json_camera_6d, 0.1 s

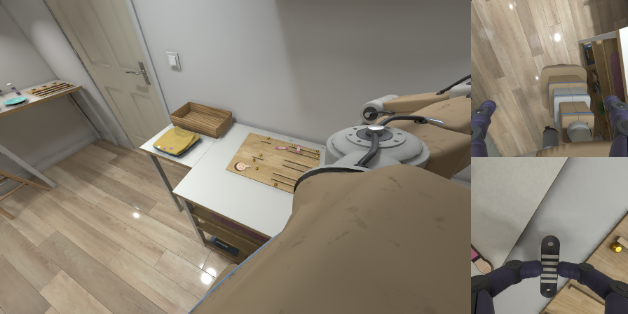R 438 73 681, 0 70 71, -99 10 -9, 14, tips 0 -15 130, 0 15 131. L -374 94 154, 0 71 71, 64 -54 54, 126, tips 0 75 146, 0 -74 147. Base. Head -50 45. Camera 585, 0 -71 -71
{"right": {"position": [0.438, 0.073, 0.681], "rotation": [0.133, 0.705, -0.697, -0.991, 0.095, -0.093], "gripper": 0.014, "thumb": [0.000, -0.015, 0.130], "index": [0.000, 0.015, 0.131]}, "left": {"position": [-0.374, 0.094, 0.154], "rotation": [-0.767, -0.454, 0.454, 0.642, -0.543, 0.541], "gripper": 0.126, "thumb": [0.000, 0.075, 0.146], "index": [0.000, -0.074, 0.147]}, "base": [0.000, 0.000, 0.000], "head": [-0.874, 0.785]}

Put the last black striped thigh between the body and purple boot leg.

{"right": {"position": [0.481, 0.095, 0.660], "rotation": [0.132, 0.704, -0.698, -0.991, 0.095, -0.092], "gripper": 0.000, "thumb": [0.000, -0.005, 0.124], "index": [0.000, 0.000, 0.122]}, "left": {"position": [-0.374, 0.094, 0.154], "rotation": [-0.767, -0.454, 0.454, 0.642, -0.542, 0.542], "gripper": 0.126, "thumb": [0.000, 0.075, 0.146], "index": [0.000, -0.074, 0.147]}, "base": [0.000, 0.000, 0.000], "head": [-0.871, 0.785]}
